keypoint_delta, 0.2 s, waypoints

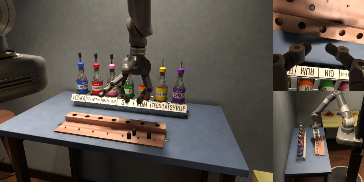R -9 270 724, -8 100 1, -99 -8 9, 27, tips 0 -26 176, 30 124 157, 0 24 178, -30 124 157. Camera 406, 0 31 95, 100 -1 0

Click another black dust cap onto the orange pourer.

R501540460502501498494499502t500500500i500499501m500501500r500500500
